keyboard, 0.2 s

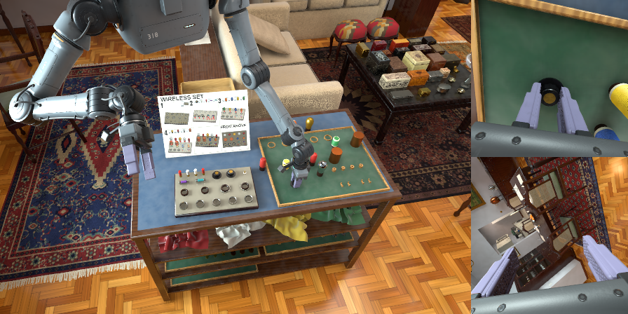R -244 675 540, 24 47 -85, 14 85 51, 94. L 277 1183 893, 0 100 0, -17 0 99, 27. Base. Camera 2030, 0 75 66, 100 0 0

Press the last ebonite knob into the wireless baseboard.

L> r15 x6
